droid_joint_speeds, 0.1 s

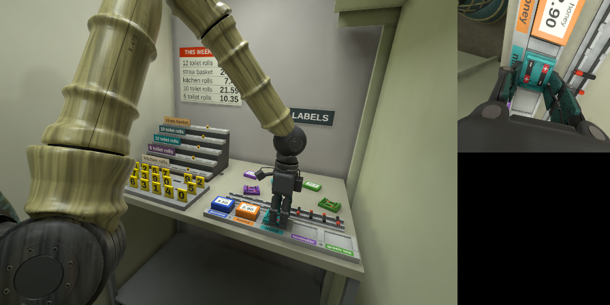R joints 156 10 -72 128 33 -39 -148, 267 -674 886, 0 0 -100, 78 -63 0, 51. Torso joints 467. Camera -212 -368 1249, 92 -26 -30, -26 -96 4

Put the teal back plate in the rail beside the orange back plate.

[0.00, 0.09, 0.04, 0.02, 0.01, 0.11, -0.01, 0.63, 0.000]
